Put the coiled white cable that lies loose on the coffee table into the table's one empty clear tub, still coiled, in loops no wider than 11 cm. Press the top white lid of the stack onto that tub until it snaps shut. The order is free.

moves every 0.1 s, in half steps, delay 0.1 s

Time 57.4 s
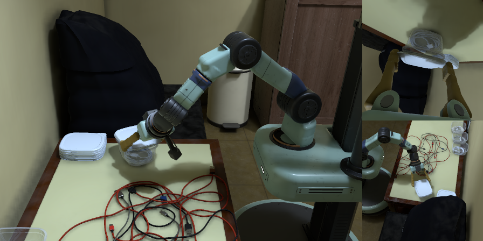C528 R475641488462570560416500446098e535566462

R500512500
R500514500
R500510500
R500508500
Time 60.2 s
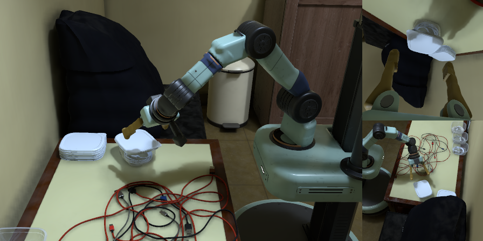C528 R479626483462571559416500446100e543558462

R501474498
R500492500
hold
hold
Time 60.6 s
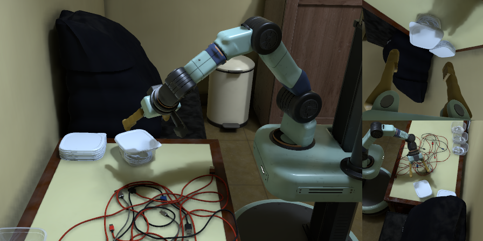C528 R479622482462571559416500446100e544557462

hold
hold
hold
hold
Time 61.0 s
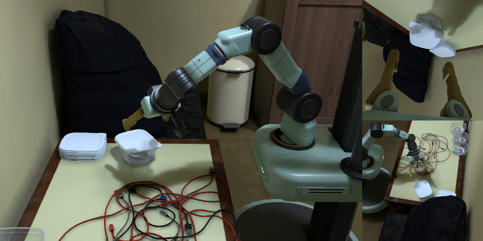C528 R479622482462571559416500446100e544557462

hold
hold
hold
hold
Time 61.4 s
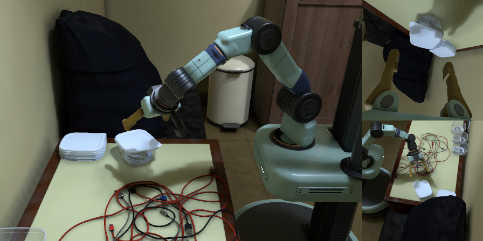C528 R479622482462571559416500446100e544557462

done
